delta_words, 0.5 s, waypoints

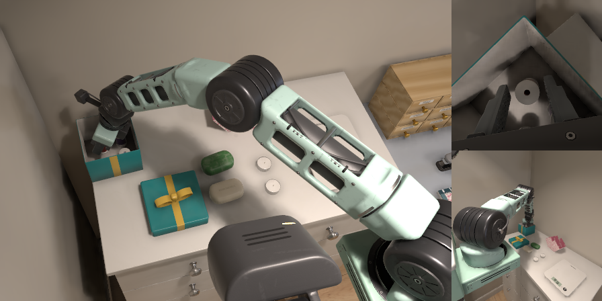R -248 973 632, -37 93 7, 19 0 98, 44. Camera 1016, 6 84 54, 100 -7 0

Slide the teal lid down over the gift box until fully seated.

R right 9 up 91 near 7 ccw 2
